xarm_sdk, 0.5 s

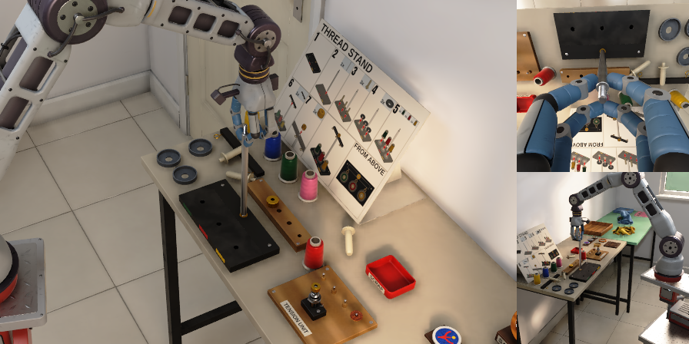R 453 -573 241, 0 0 -100, 95 30 0, 7, tips 18 -12 146, 18 12 146, -18 5 143, -18 -4 143. Camera -892 -281 1363, 73 -17 -66, -20 -98 3
arm.set_servo_cartesian([452.9, -572.5, 240.8, 179.9, 0.1, 107.7])
arm.set_gripper_position(48)
arm.move_thumb(17.9, -11.6, 145.8)
arm.move_index(18.4, 11.5, 146.3)
arm.move_middle(-18.4, 5.4, 142.8)
arm.move_ring(-18.4, -4.4, 142.8)

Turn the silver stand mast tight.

arm.set_servo_cartesian([433.8, -567.1, 241.6, 179.8, 0.2, 39.2])
arm.set_gripper_position(0)
arm.move_thumb(18.1, 11.6, 132.5)
arm.move_index(18.4, -25.0, 122.8)
arm.move_middle(-18.4, -21.6, 124.8)
arm.move_ring(-18.4, 22.6, 124.8)
